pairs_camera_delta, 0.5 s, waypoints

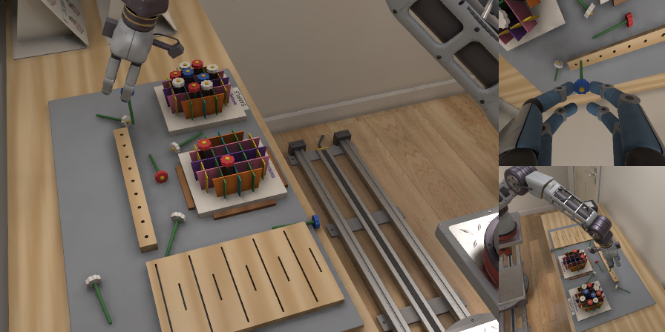R -251 -154 1036, -39 65 65, -2 70 -71, 20, tips 18 -18 147, 18 18 147, -18 15 146, -18 -15 146. Base. Camera 777, 0 -72 -70

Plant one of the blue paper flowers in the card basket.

position x=+172 y=+41 z=-80 rotation rx=+0.0 ry=-12.5 rz=-13.1 grip=-15 thumb thumb_x=+0 thumb_y=+2 thumb_z=-1 index index_x=+0 index_y=-3 index_z=-1 middle middle_x=+0 middle_y=+0 middle_z=+0 ring ring_x=+0 ring_y=+0 ring_z=+0 | base forward=+0 left=+0 turn_left=+0.0
